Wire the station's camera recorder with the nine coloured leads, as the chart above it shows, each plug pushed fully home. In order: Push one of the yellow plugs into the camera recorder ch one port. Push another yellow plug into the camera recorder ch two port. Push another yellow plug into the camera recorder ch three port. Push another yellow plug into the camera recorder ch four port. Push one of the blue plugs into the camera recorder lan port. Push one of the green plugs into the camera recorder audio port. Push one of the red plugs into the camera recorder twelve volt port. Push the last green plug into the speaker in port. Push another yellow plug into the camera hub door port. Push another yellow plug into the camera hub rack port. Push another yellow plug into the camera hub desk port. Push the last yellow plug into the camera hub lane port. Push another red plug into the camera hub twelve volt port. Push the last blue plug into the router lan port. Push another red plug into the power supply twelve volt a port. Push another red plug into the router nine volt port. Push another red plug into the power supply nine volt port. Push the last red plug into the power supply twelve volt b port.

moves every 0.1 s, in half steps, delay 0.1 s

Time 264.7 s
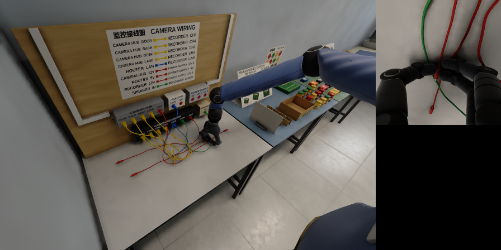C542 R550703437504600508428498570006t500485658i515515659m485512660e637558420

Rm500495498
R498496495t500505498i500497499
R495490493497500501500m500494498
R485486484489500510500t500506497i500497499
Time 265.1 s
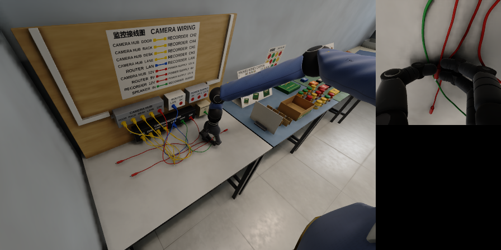C542 R550702437505600507428498570004t500486658i515513658m485512660e637558420

R477482478480500519500t500507497i500497499m500493497
R473478474475498526500t500507496i500496499m500492496
R468472474473498529500t500508496m500491496
R476464480471500528500i500496498
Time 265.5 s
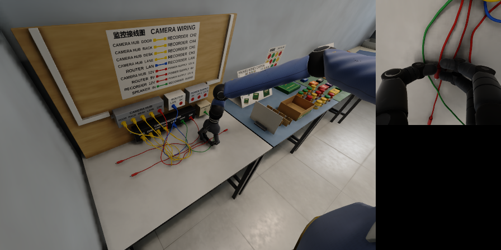C542 R544699432491599493428498569003t500486658i515512659m485512661e642558419

R485458486472500526500t500509495i500495498m500490495e542492491
R493468492482500518500
Rt500510494m500489495
Rt500511494i500494497
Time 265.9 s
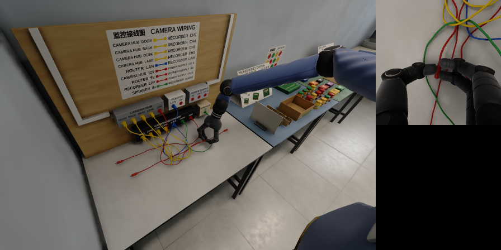C542 R541693430477595479428498570003t500486659i515511659m485512661e650557417

Rt500511493m500488494
R501492498500498500500t500512493i500493497
R505472503503486499500i500493496m500487493
R508450506506472496500t500513492i500492496m500486493
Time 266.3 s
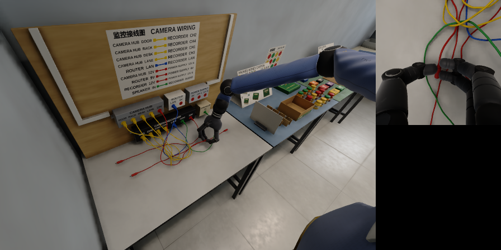C542 R541693430476595478428498569003t500487659i515511659m485512661e651557417

R514436513511458492500
R517430519512448488500t500514491i500491495m500485492
R517430530514444489500t500515491
R516432536515444492500t500515490e467450513
